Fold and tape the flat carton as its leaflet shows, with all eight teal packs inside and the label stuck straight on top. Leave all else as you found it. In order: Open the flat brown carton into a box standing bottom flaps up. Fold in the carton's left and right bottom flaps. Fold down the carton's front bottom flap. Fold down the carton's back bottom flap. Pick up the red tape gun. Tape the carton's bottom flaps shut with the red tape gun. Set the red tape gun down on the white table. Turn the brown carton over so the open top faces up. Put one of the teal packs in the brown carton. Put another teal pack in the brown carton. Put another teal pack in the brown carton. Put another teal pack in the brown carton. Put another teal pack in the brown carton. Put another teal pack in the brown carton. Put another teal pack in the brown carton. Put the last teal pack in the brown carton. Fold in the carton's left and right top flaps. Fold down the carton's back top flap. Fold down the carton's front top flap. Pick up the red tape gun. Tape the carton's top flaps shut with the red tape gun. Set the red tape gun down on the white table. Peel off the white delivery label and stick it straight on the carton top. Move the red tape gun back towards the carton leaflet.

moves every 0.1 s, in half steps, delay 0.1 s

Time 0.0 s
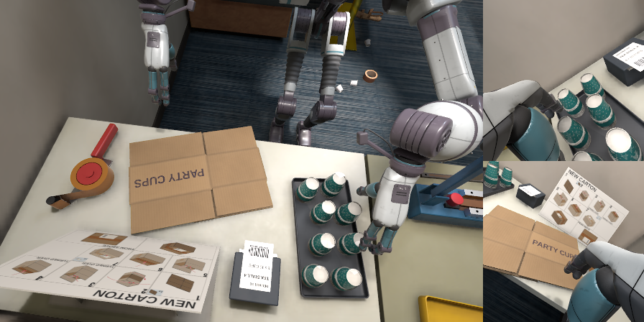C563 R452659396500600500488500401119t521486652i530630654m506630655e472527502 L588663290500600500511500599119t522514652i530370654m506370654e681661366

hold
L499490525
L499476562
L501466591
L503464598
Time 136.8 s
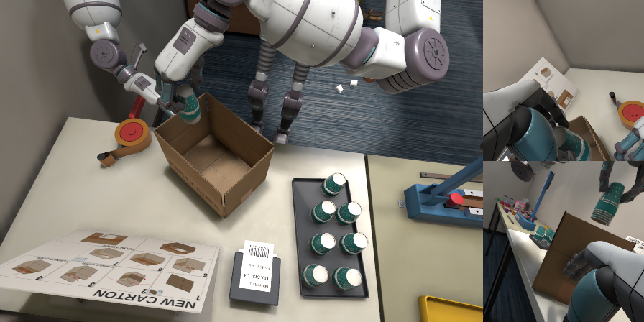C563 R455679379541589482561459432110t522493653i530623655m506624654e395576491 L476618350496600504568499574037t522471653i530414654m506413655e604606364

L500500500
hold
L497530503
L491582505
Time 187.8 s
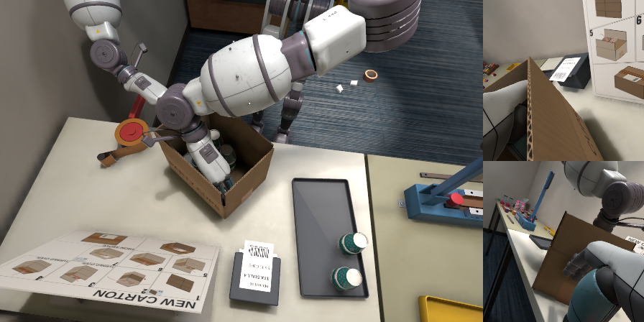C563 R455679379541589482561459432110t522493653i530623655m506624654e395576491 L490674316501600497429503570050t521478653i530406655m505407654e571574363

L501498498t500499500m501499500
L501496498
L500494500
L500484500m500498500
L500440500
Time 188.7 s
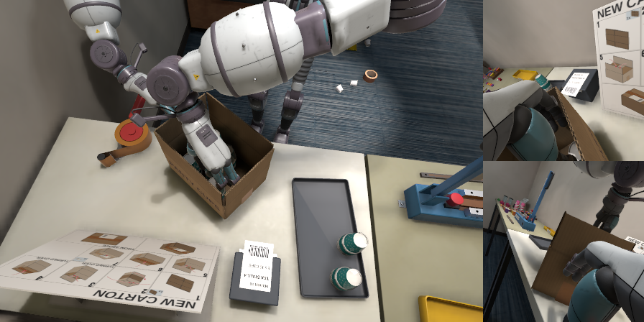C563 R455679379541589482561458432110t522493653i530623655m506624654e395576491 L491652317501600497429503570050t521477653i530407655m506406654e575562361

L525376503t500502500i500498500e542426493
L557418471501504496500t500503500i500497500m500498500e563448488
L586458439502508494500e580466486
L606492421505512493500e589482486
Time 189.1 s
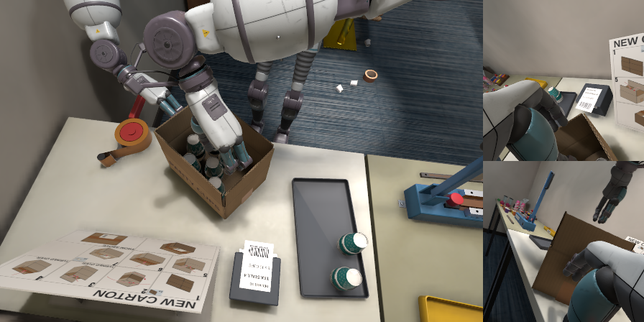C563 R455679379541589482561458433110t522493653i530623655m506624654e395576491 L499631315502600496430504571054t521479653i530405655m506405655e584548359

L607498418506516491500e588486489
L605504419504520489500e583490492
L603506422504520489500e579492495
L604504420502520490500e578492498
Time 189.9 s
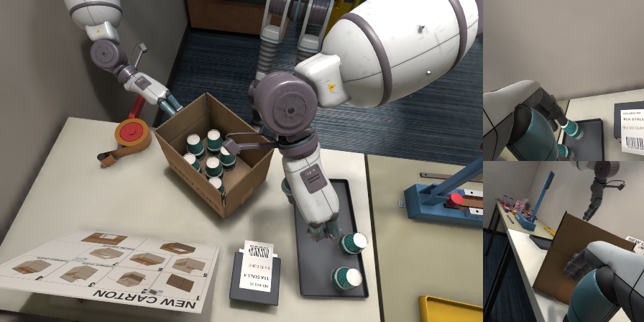C563 R455679379541589482561459432110t522493653i530623655m506624654e395576491 L543632281516599500452507588055t521480653i530404655m506404655e617544356

L602506420502520490500e558504506
L601524423503520488500e548516504
L596540426502520490500e540524503
L581570437500514494500e526540499
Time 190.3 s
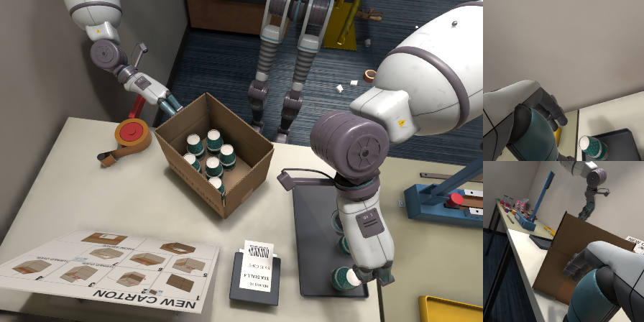C563 R455679379541589482561459432110t522493653i530623655m506624654e395577491 L565634265524597501466508594055t521480653i530404655m506404655e629545357

L563600454501508498500e510556495
L536622473e492568493
L517620485498500499500e481568495
L501582498e483546495
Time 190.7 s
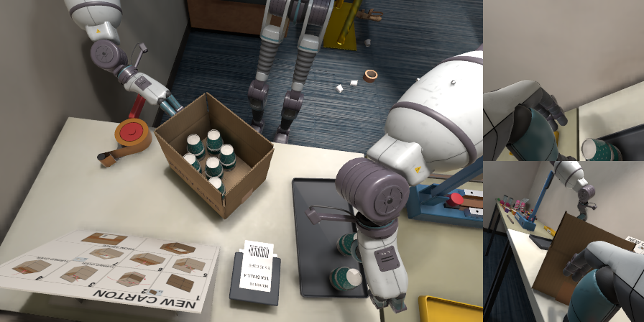C563 R456679379541589482561459432110t522493653i530623655m506624654e395576491 L577655256526597501472507596055t521480653i530404655m506404655e632556356

L497532501e494518500
hold
hold
hold
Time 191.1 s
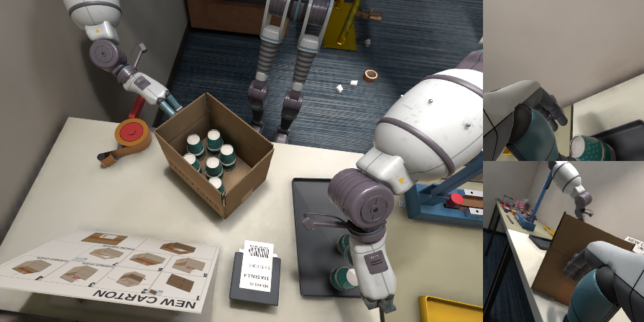C563 R455679379541589482561458433110t522493653i530623655m506624654e395576491 L577661256526597500471508595055t521480653i530404655m506404655e629561356

hold
L498502499
L500504500
hold
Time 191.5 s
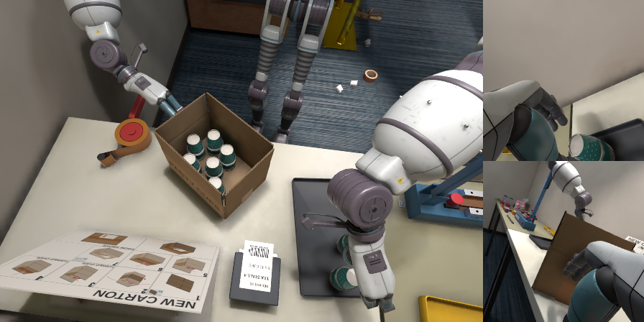C563 R455679379541589482561459432110t522493653i530623655m506624654e395576491 L577662256526597500471508595055t521480653i530404655m506404655e629562356

hold
hold
hold
L498530499
L497556501t500497500i500503500m500502500
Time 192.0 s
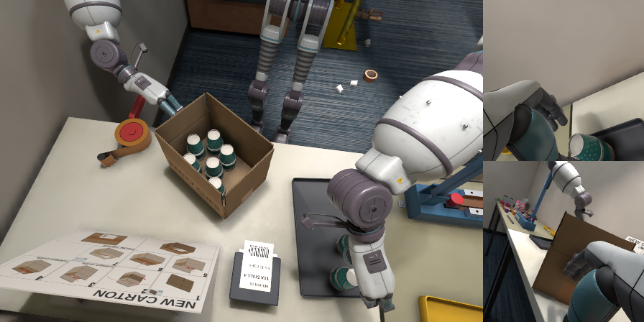C563 R455679379541589482561459432110t522493653i530623655m506624654e395576491 L577662256526597500471508595055t521480653i530404655m506404655e629562356

L497568501t500494500i500506500m500505500
L499550497t500491500i500509500m500509500e485526500
L501528498t500490500i500506500m500510500e489512500
L501514503t500496500i500506500m500505500
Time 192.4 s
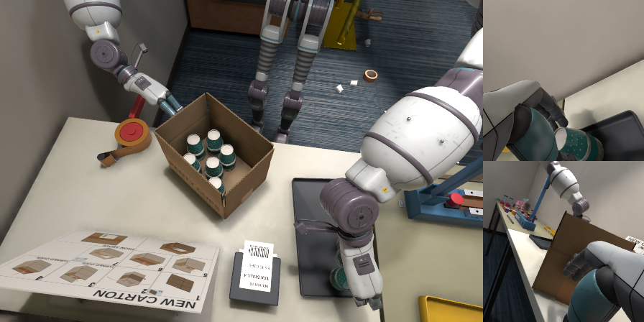C563 R455679379541589482561459432110t522493653i530623655m506624654e395576491 L576674256526597500471508595045t521475653i530410655m506409655e626569356

L501508503t501500500i500503500m499500500
Lt501496499i500505499m500501499
L500506500t501492498i500506498m500502499
L498490499t502490498i500507498
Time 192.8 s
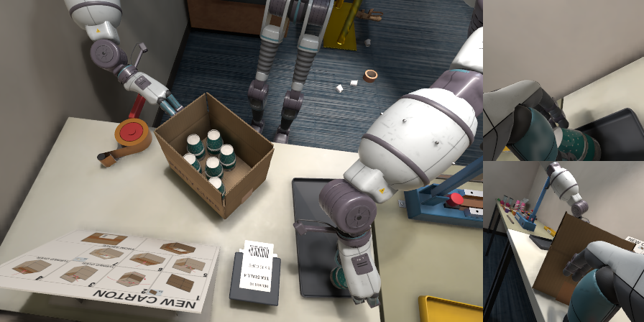C563 R455679379541589482561459432110t522493653i530623655m506624654e395577491 L577675256526597500471508595041t521474654i530412655m506412655e625570356

L500446500t502489498m500503499
L501394498i500507499e530436501
L500364500e532416506
L499366504e529422509
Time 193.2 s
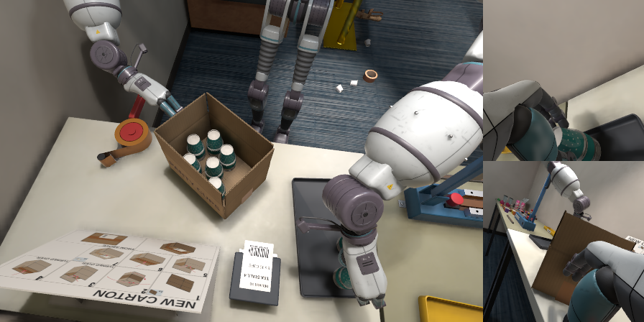C563 R455679378541589482561459432110t522493653i530623655m506624654e395576491 L577665255526597500471508595038t521472653i530413655m506413654e629564356

L494370509e525432508
L486374514e520432510
L471382530502496501500e510436508
L456390547e501436509
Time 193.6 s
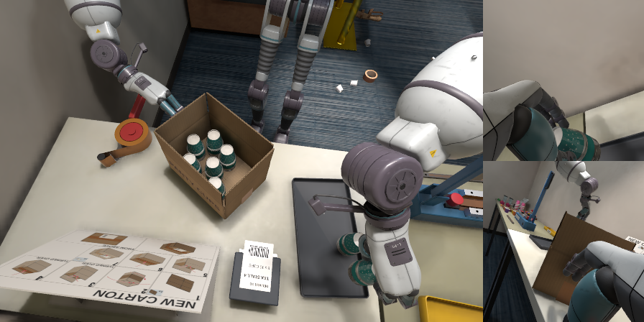C563 R455679379541589482561459432110t522493653i530623655m506624654e395577491 L575638258526597499471508595038t521471653i530413655m506413654e634548357

L438418570501496498500e489448506
L424438584501496498500e477458504
L414468593503496499500e468470500
L411486596503496499500e458478498
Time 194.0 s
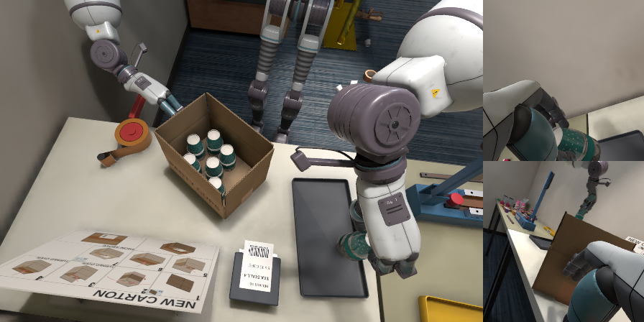C563 R455679379541589482561459432110t522493653i530623655m506624654e395576491 L564620271526597500469509595037t521471653i530413655m506413654e633537359

L410500598503496499500e450488496
L410498598500494500500e446488496
L411504601e439492496
L409502600503496499500e434494498
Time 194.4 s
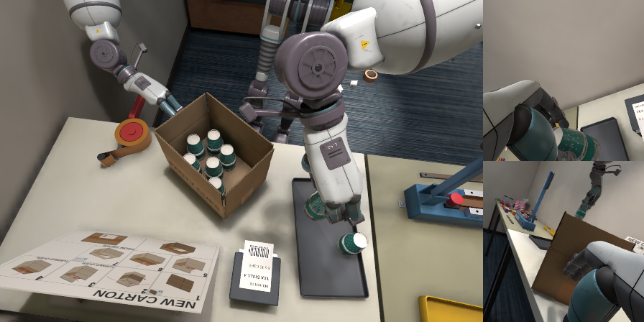C563 R455679379541589482561459432110t522493653i530623655m506624654e395576491 L546618290526597500466509594037t521471653i530413655m506413654e625533359

L410498598503496499500e429492500
L409504600503496499500e425498501
L412508599503496499500e423504500
L411500596500496500500e419500505
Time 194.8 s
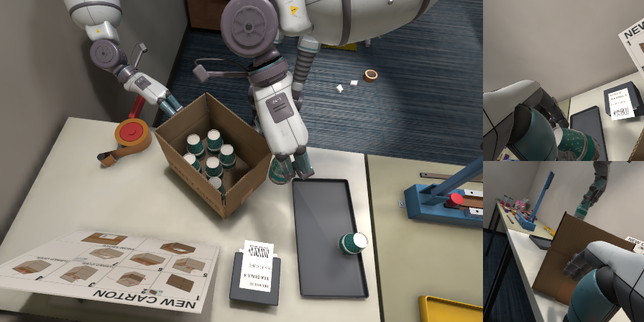C563 R455679379541589482561459432110t522493653i530623655m506624654e395576491 L527618311526597502463508593037t521471653i530413655m506413654e611532358

L413500597500496500500e415500508
L417498592e419502509
L448502561e448504507
L480500522
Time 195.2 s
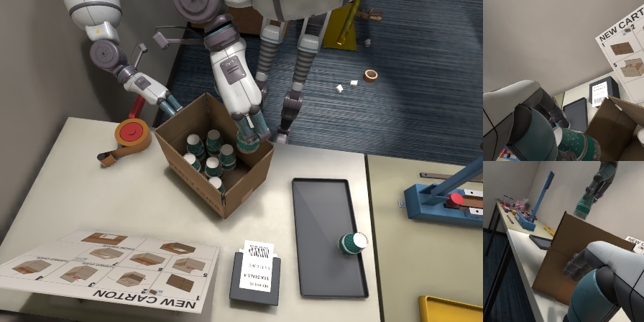C563 R455679379541589482561459432110t522493653i530623655m506624654e395577491 L509618331526597502461509592037t521471653i530413655m506413654e594532360

hold
hold
L503502499502500501500
hold
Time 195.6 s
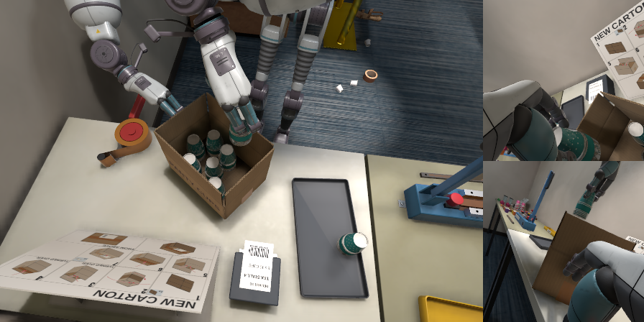C563 R456679379541589482561459432110t522493653i530623655m506624654e395576491 L507619334526597502461508592037t521471653i530413655m506414654e591533360

L502528501
L510580502
L516624502e492566486
L517636500t500492499e489570489
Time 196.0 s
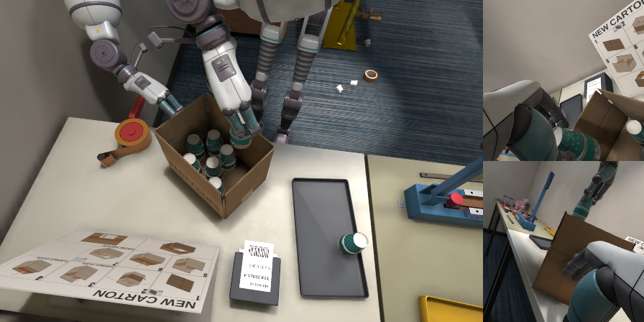C563 R455679379541589482561458432110t522493653i530623655m506624654e395576491 L508625334526597503461508592037t521471653i530413655m506414654e592537359

L511632500e486572492
L506630500e483578495
L503624503e479576498
L502608501e480566501
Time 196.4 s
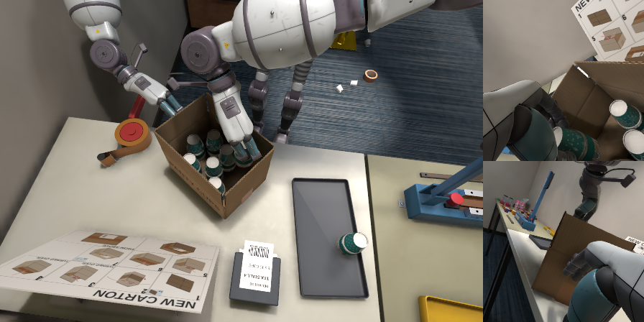C563 R455679379541589482561459432110t522493653i530623655m506624654e395576491 L510653334526596503461508592037t521472653i530414655m506414654e588552357

L500582500e483550504
L502564501e488540504
L502538501t501496499i500503499m500501500
L502518501t500499500i500501500m500501500
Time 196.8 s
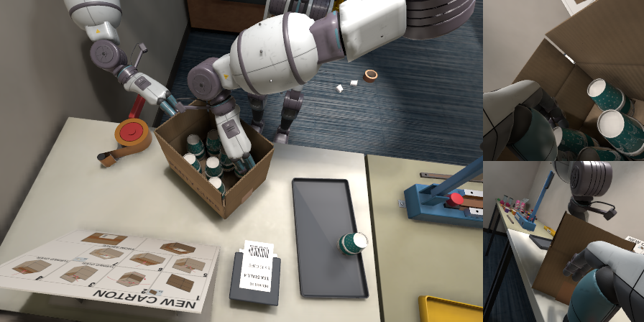C563 R455679379541589482561459432110t522493653i530623655m506624654e395576491 L510672334526596503461508592037t521472653i530414655m506414654e585564358

L500506500t500501500i500499500m500499500
Li500499500
L500498500t500501500i500499500m500498500
L500494500i500499500m500498500
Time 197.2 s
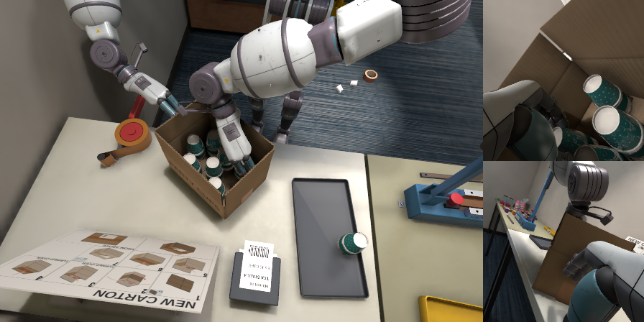C563 R455679379541589482561459432110t522493653i530623655m506624654e395576491 L510674334526597503461508592040t520474653i530412655m506413654e585565358

L500462500t500504500i500495500m500494500
L498412499t501505500i500494500m500493500e517444496
L494372498t501503500i500496500m500493500e518420498
L488360497m500495500e513416501
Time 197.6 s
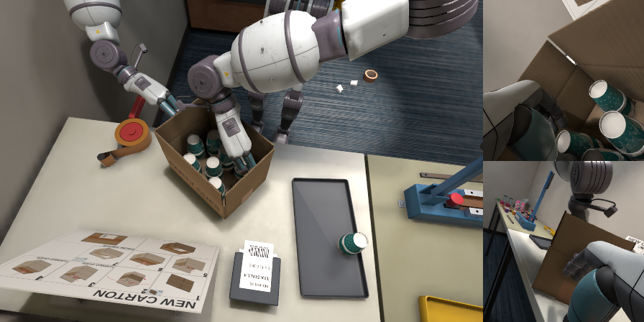C563 R455679379541589482561459432110t522493653i530623655m506624654e395576491 L510666334526597502461508592048t520477653i530408655m506408654e586560357

L488364493t500499500m500498500e511420504
L496370483i500501500m500502500e519426505
L526394461500494500500t500502500i500498500m500500501e542440502
L571444440502486501500e569468495
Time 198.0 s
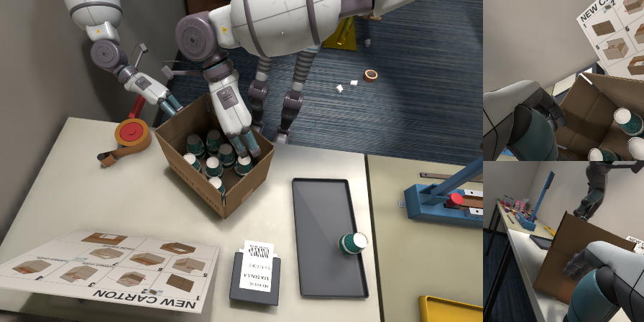C563 R455679379541589482561458433110t522493653i530623655m506624654e395576491 L508638333525597502461508592051t521477653i530407655m506404654e590543358

L605488423501478503500m500499500e588496489
L617498415499474504500e589502492
L616504417499470504500e583506496
L613506420499470504500e576508498
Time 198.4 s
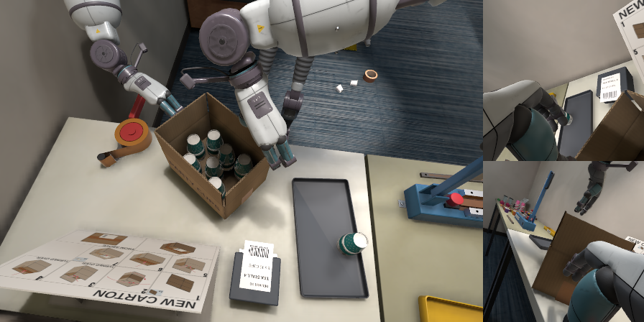C563 R455679379541589482561458432110t522493653i530623655m506624654e395576491 L526630318523597505449507586054t521479653i530405655m506404655e606539357

L610504421499470504500e574510499
L610504421499470504500e568512501
L613506420499470504500e563514503
L614504418499470504500e558512506
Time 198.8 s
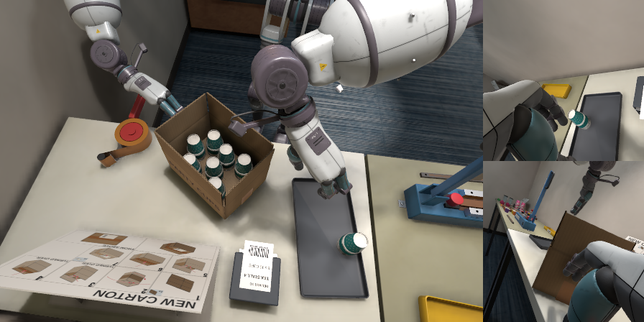C563 R455679379541589482561459432110t522493653i530623655m506624654e395577491 L550632302518598510431505572054t521479653i530405655m506404654e622542357

L615514420499470504500e550520504
L610526423497470503500e542526503
L596550430497474503500e528536500
L578586444497482503500e512552496
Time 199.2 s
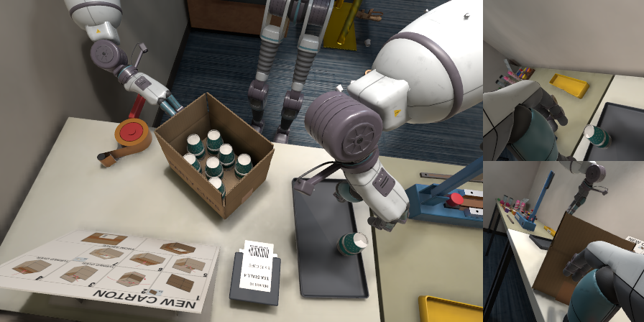C563 R455679379541589482561459432110t522493653i530623655m506624654e395576491 L573634285512598513417503556054t521479653i530405655m506404654e633546357

L554612461497490501500e500564494
L530624477e487568495
L511608494e483560495
L501554498e490528498
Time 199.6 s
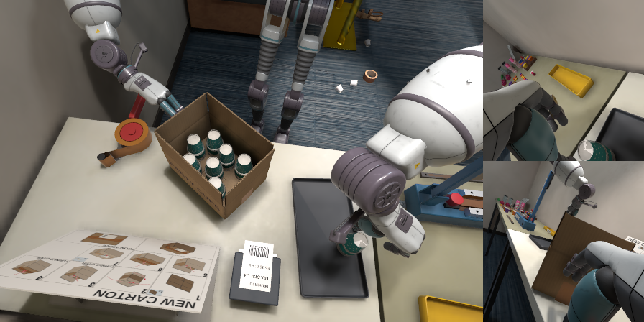C563 R455679379541589482561459432110t522493653i530623655m506624654e395577491 L586655276510599514412502547055t521479653i530405655m506404654e633558356

L495512502
hold
hold
hold
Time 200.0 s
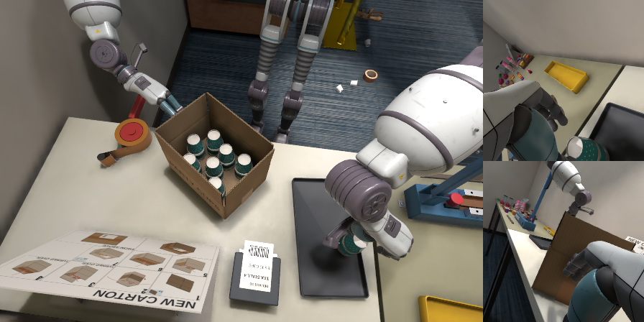C563 R455679379541589482561459432110t522493653i530623655m506624654e395576491 L586662276510599512412503548055t521479653i530405655m506404654e632562356

hold
L501500498
L500498500
hold
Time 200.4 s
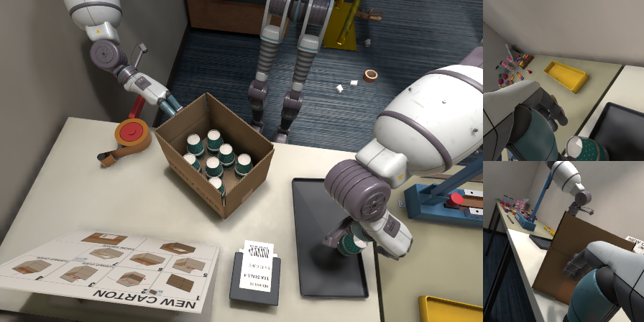C563 R455679379541589482561459432110t522493653i530623655m506624654e395576491 L586662276510599512412503548055t521479653i530405655m506404654e632562356

hold
hold
L500530500
L502556501t500498500i500502500m500502500
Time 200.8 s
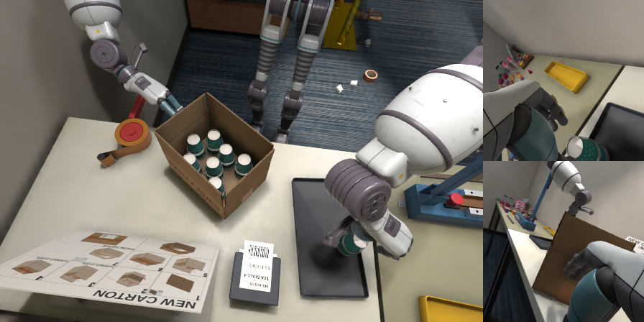C563 R455679379541589482561459432110t522493653i530623655m506624654e395576491 L586662276510599512412503548055t521479653i530405655m506404654e632562356

L502568501t500494500i500506500m500505500
L501550496t500491500i500509500m500508500
L501530498t500490500i500506500m500510500
L501516503t500496500i500506500m500505500e492504499
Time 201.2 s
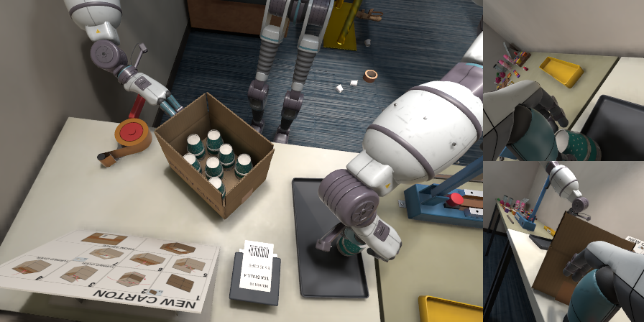C563 R455679379541589482561459432110t522493653i530623655m506624654e395576491 L586673276510599513412503548044t521474653i530410655m506409654e629569356

Lt501500500i500502500m500499500
Lt501496499i499504499m500500499
L500504500t501492498i499505498m500502499
L499490497t501490498i500506498
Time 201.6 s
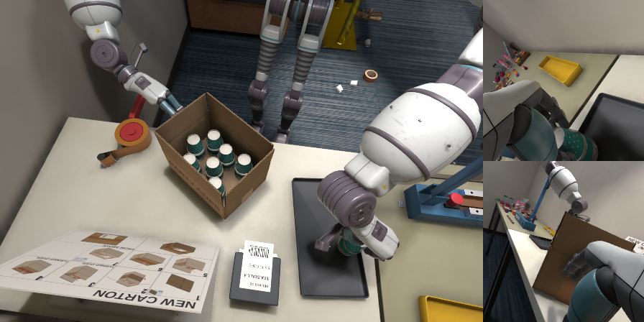C563 R455679379541589482561459432110t522493653i530623655m506624654e395576491 L586675276510599512412503548041t521473653i530412655m506412654e628569356

L501442498i500506499
L500390500i500507499m500503499e527436502
L500358500500502500500e532418506
L499362504500506500500e531422508
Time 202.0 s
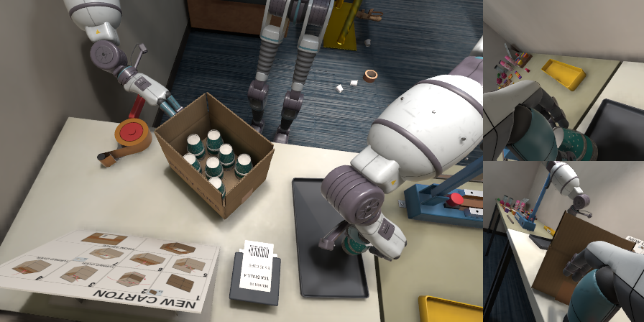C563 R455679378541589482561459432110t522493653i530623655m506624654e395576491 L586664276510599512412503548038t521472653i530413654m506413654e632563356

L491376505502522501500e539428511
L484388507503538499500e545430516
L473398515503546499500e542436519
L459408523500548500500e536442518
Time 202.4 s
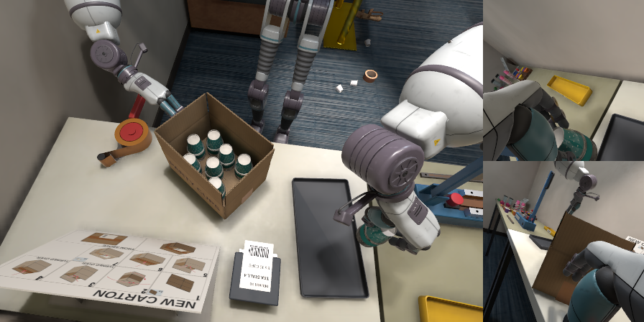C563 R455679379541589482561458432110t522493653i530623655m506624654e395577491 L585638277512599511420503561038t521472653i530413654m506413654e640547359

L442420533499548502500e526450517
L429442543502546501500e515462512
L418458545502546501500e503470508
L413474547502548501500e497480503
